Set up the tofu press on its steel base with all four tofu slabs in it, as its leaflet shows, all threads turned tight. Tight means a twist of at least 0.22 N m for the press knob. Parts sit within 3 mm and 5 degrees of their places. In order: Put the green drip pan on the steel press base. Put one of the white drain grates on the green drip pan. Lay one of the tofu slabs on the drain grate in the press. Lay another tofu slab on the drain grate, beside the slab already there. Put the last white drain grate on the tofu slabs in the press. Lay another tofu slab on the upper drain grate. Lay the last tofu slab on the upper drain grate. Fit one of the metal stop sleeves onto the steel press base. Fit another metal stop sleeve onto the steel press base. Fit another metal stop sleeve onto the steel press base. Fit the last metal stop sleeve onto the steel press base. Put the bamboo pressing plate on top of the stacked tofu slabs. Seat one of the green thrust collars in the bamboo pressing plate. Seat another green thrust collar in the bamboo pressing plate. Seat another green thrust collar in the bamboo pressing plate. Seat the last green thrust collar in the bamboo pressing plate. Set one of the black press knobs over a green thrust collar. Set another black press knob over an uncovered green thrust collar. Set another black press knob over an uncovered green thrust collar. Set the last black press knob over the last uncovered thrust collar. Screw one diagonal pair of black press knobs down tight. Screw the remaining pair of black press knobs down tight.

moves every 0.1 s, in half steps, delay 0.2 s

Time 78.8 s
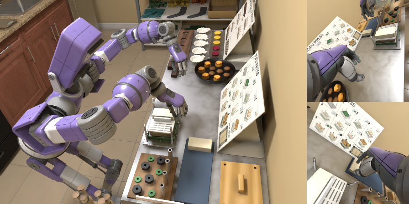C540 R505688456499600500597501478016t515536625i521573626m504561625r487561621e445636394 L513692539500600499447501585042t515482625i523424625m506425626r490460566e439666590

R520506488500502500500t500478499i500515499m500517499r501519500
R522506487t500480500i500517500m500516500r501514500
R525506486t500481500i500517500m500519500r500517500
R527506487t500484500i500516500m500520500r500519500
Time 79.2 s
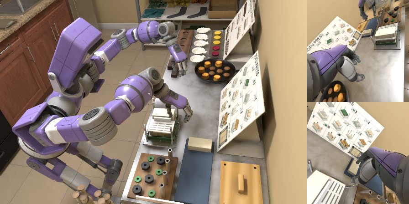C540 R509689454499600500597501477061t515509625i521586626m504584626r488585622e445637394 L513692539500600499447501585042t515482625i523424625m506425626r490460566e439666590

R532508484501502498500t500483497i500516497m500520498r500521498
R533510483t500485495i500513495m500515496r500516496
R533512481t500490496i500509496
R533514483500502500500i500509496
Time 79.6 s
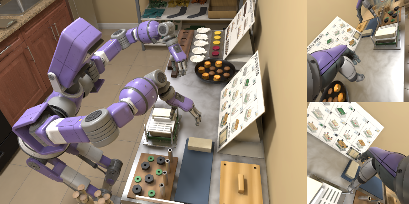C540 R516691450500600500597501476096t515487623i521605624m504608624r488609620e447640394 L513692539500600499447501585042t515482625i523424625m506425626r490460566e439666590

R532520484
R529524486
R527526487
R521530489
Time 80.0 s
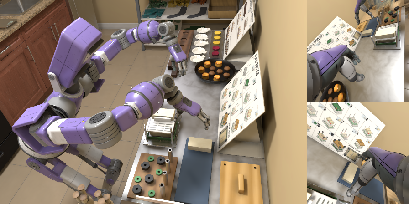C540 R522695447499600500597501475096t515482620i521609623m504611622r488612618e449643395 L513692539500600499447501585042t515482625i523424625m506425626r490460566e439666590

R516534491499502497500
R514538492
R514538492
R513534494
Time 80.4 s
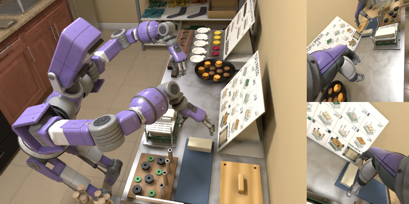C540 R526702445500600500597500475096t515482620i521610623m504612622r488612618e450647396 L513692539500600499447501585042t515482625i523424625m506425626r490460566e439666590

R510532495
R508526495
R508526495
R508522497
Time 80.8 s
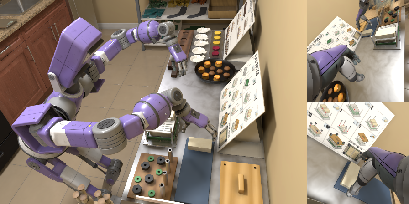C540 R528708444500600500597500475096t515482620i521610623m504612622r488612618e451651396 L513692539500600499447501585042t515482625i523424625m506425626r490460566e439666590

R505518498
R503514497
R503512497
hold
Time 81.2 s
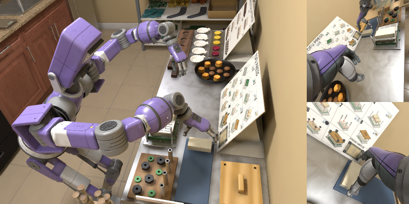C540 R530712443500600500597500474096t515482620i521610623m504612622r488612618e452653396 L513692539500600499447501585042t515482625i523424625m506425626r490460566e439666590

hold
R500500500
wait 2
R500516500
R500532500499502502500
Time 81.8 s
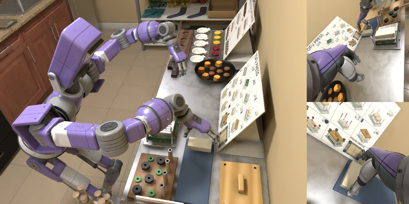C540 R530713443500600500597500474096t515482620i521610623m504612622r488612618e452654396 L513692539500600499447501585042t515482625i523424625m506425626r490460566e439666590

R499542502
R500536500500500500500t500504502i500494502m500498501r500498501
R500524500t500506503i500492503m500496503r500496503
R500512500t500506503i500494502
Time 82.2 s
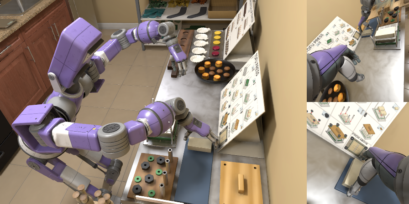C540 R530720443500600500597500474096t515483621i521607623m504611622r488612619e453657397 L513692539500600499447501585042t515482625i523424625m506425626r490460566e439666590

Rt500502501i500501500m500496502r500495502
R500506500m500495501r500494501
R500506500m500495501r500494500
Rm500495500r500495500
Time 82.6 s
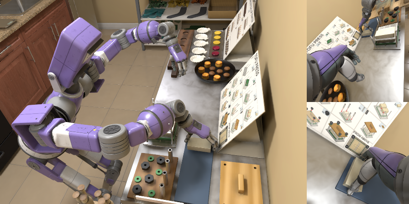C540 R530721443500600500597500474096t515484622i521604625m504606625r488605622e453658396 L513692539500600499447501585042t515482625i523424625m506425626r490460566e439666590

Rm500495500r500495500
Rm500496500r500495500
Rm500495500r500495500
Rt500506502i500499500m500499500r500499500
Rt500511503i500496501r500499500
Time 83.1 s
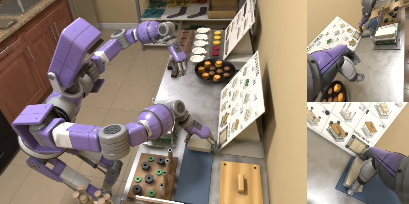C540 R530722443500600500597500474096t515484622i521604625m504599625r488599621e453658396 L513692539500600499447501585042t515482625i523424625m506425626r490460566e439666590

Rt500515504i500494501m500499500r500498500
Rm500498500
Rt500510503i500496501
Rr500497501
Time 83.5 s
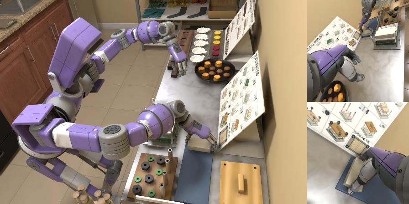C540 R530722443500600500597500474096t515487623i521602625m504599625r488598621e453658396 L513692539500600499447501585042t515482625i523424625m506425626r490460566e439666590

hold
hold
R497478501e499482504
R495450502
R489422506
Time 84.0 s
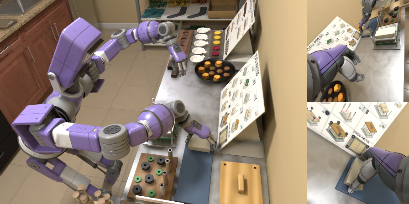C540 R530721443500600500597500474096t515489623i521601626m504598625r488597622e453657396 L513692539500600499447501585042t515482625i523424625m506425626r490460566e439666590

R479406511t499510502i500496500m500497500
R467400517501498503500t499511503i500496501m500496500
R456406524t499511502i500495500r500498500
R442424533500498500500
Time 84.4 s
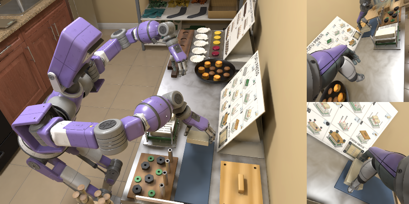C540 R527705445500600500597500474091t515491624i521598626m504596625r488596622e450647396 L513692539500600499447501585042t515482625i523424625m506425626r490460566e439666590

R426438542500496500500
R415464547t501511503i500497500r500498500e479458498
R411484547499496502500
R407494552
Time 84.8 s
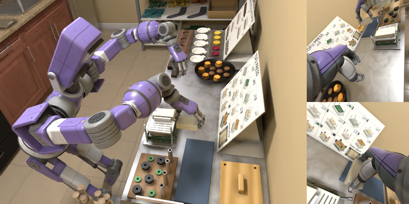C540 R514690452500600500597500476087t514493624i521596627m504595625r488595622e446638394 L513692539500600499447501585042t515482625i523424625m506425626r490460566e439666590

R410502551499496502500
R423528543
R443552531
R467560517
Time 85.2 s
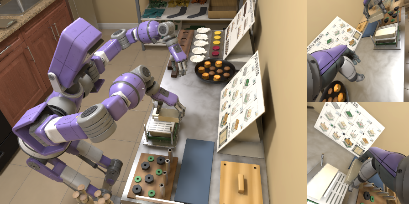C540 R495690462500600500598500479087t515493625i521596627m504594625r488594622e445634396 L513692539500600499447501585042t515482625i523424625m506425626r490460566e439666590

R487550506
R497530501502498501500
hold
hold
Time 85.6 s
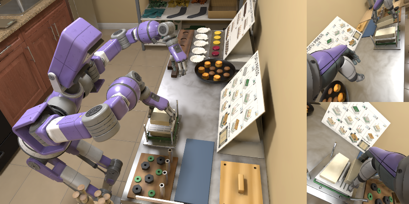C540 R489701465499600500598501479086t515494625i521596627m504594625r488594622e447638398 L513692539500600499447501585042t515482625i523424625m506425626r490460566e439666590

hold
hold
Ri500497500m500499500
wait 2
R501510498
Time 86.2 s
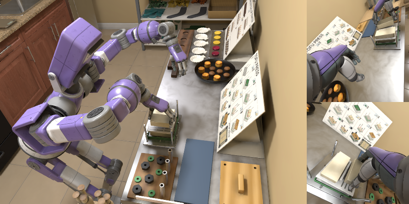C540 R489702465499600500598501480085t515494625i521595627m504594625r488594622e447638397 L513692539500600499447501585042t515482625i523424625m506425626r490460566e439666590

R499520497498502499500
R499534497
R500538500
R500526500
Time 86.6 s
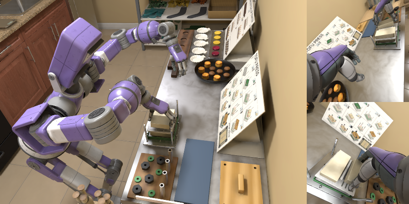C540 R489706465500600499598500479085t515494625i521595627m504594625r488594622e448640398 L513692539500600499447501585042t515482625i523424625m506425626r490460566e439666590

hold
R498506499
hold
hold
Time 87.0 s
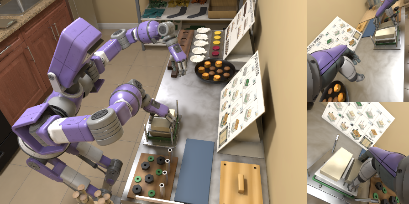C540 R489709465500600500598499479085t515494625i521595627m504594625r488594622e449642398 L513692539500600499447501585042t515482625i523424625m506425626r490460566e439666590

hold
Rt500504501i500499500
Rt500499500i500501500
Rm500501500r500501500
Rt500499500i500502500m500502500r500502500
R500502500t500499500i500503499m500503500r500503500
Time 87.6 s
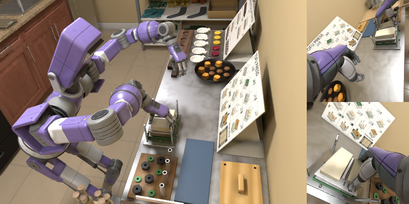C540 R489709465500600499598500479087t515492624i521596627m504594625r488594622e449642398 L513692539500600499447501585042t515482625i523424625m506425626r490460566e439666590

Rt500498499i500504499m500503500r500504500e498494499
Rt500491496i500514494m500513499r500511499
Rt500487493i500517492m500515497r500515497
Rt500490495i500514493
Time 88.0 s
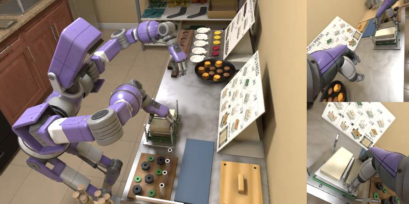C540 R489709465500600500598500479093t515490624i521599626m504598625r488598622e449641398 L513692539500600499447501585042t515482625i523424625m506425626r490460566e439666590

Rt500499499i501507496
Rt502502501i501502498r500502499
Rt501503502i500501499
Rt500501501
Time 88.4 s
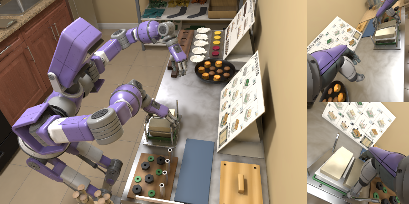C540 R489709465500600500598500479096t515481619i521610622m504612622r488612619e449641398 L513692539500600499447501585042t515482625i523424625m506425626r490460566e439666590

Ri500503498
hold
hold
R506500500
R511500498
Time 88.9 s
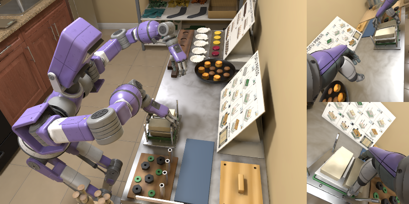C540 R489709465500600500598500479096t515482620i521607624m504612622r488612619e449641398 L513692539500600499447501585042t515482625i523424625m506425626r490460566e439666590

hold
hold
R497500501
R495500502
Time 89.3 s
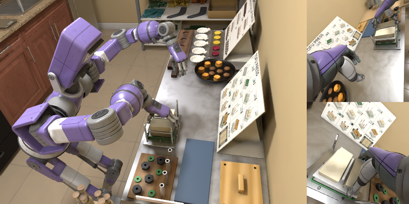C540 R490709464500600499598500479096t515482620i521607624m504612622r488612619e449641398 L513692539500600499447501585042t515482625i523424625m506425626r490460566e439666590

hold
hold
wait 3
R494500500
R489500502
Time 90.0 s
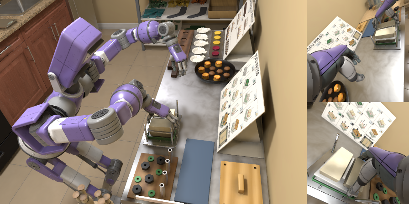C540 R490709465500600499598500479096t515482620i521607624m504612622r488612619e449641398 L513692539500600499447501585042t515482625i523424625m506425626r490460566e439666590

R484500502i500504497
R486500503i500504497
R490500503i501505496
Ri501504497
